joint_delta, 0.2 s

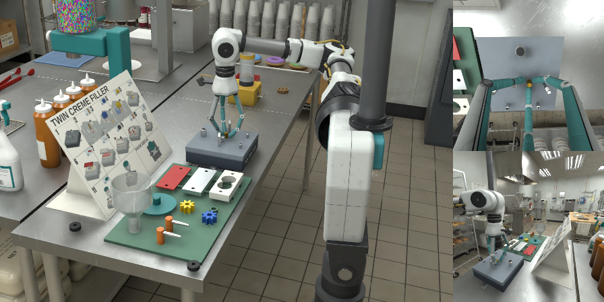R joints 121 91 -109 106 -90 101 -37, 390 -477 71, -2 -3 -100, -61 -79 4, 18, tips 0 -15 199, 13 8 200, -13 8 199. Torso joints 321. Base. Camera 101 1039 808, 16 -87 -46, -98 -20 2

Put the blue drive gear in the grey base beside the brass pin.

R518483532494522548527499t500500500i500499500m500500500 B500500500
